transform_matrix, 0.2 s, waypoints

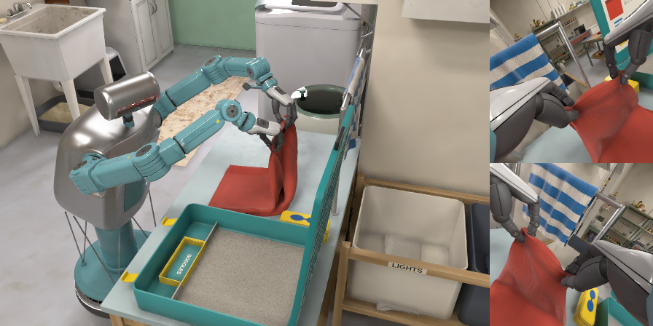R 733 9 1032, 12 28 -95, 97 17 17, 0, tips 15 37 125, 22 50 126, 2 49 125. L 730 140 1036, 11 -29 -95, -97 18 -17, 0, tips 15 -46 122, 20 -57 125, 4 -56 124. Base. Camera 1093 -1264 1893, -28 77 -57, 95 32 -4
right matrix: -0.208 0.970 0.122 0.733 0.945 0.168 0.280 0.009 0.251 0.174 -0.952 1.032; gripper: 0.000; thumb: 0.015 0.037 0.125; index: 0.022 0.050 0.126; middle: 0.002 0.049 0.125
left matrix: -0.216 -0.970 0.110 0.730 -0.942 0.177 -0.285 0.140 0.257 -0.165 -0.952 1.036; gripper: 0.000; thumb: 0.015 -0.046 0.122; index: 0.020 -0.057 0.125; middle: 0.004 -0.056 0.124
base: 0.000 0.000 0.000

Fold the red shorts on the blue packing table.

right matrix: -0.209 0.970 0.122 0.733 0.945 0.168 0.280 0.009 0.251 0.174 -0.952 1.032; thumb: 0.020 0.077 0.104; index: 0.018 0.024 0.111; middle: 0.005 0.037 0.119
left matrix: -0.216 -0.970 0.110 0.730 -0.942 0.177 -0.285 0.140 0.257 -0.165 -0.952 1.037; thumb: 0.016 -0.054 0.118; index: 0.020 -0.046 0.121; middle: 0.005 -0.054 0.123
